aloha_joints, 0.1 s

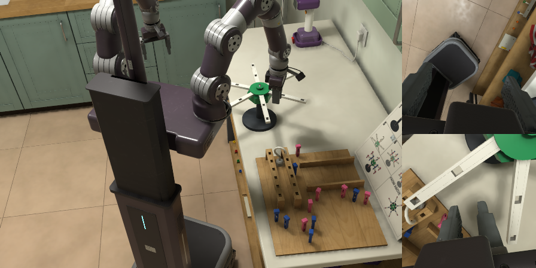R joints 25 23 27 111 2 19 -122, 359 -328 209, 1 1 -100, 100 7 1, 24. L joints 5 16 26 105 0 34 35, 413 219 273, 0 0 -100, 64 -77 0, 94. Torso joints 833. Base. Camera -1031 -707 1363, 65 34 -68, 40 -91 -7
[0.090, 0.273, 0.457, 1.826, 0.005, 0.589, 0.604, 1.00, 0.445, 0.405, 0.465, 1.941, 0.039, 0.323, -2.122, 0.25, 0.833, 0.000, 0.000, 0.000]

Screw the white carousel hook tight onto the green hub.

[0.089, 0.273, 0.457, 1.826, 0.003, 0.588, 0.606, 1.00, 0.607, 0.405, 0.532, 1.998, 0.017, 0.204, -2.449, 0.25, 0.833, 0.000, 0.000, 0.000]
